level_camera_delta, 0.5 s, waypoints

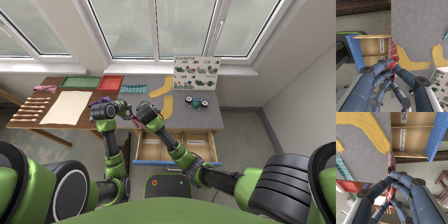R -158 646 379, -28 95 15, 4 17 -98, 0, tips 0 -5 146, 12 4 147, -12 4 148. L -231 635 383, 17 97 16, 10 -18 98, 0, tips 0 8 144, 12 -4 147, -12 -2 145. Base. Head 0 57. Camera 1651, 0 84 54, 100 0 0

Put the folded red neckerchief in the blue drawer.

R500500500t500514493i500490495m500486494 L500500501t500476486i500523487m500517490 B443459500
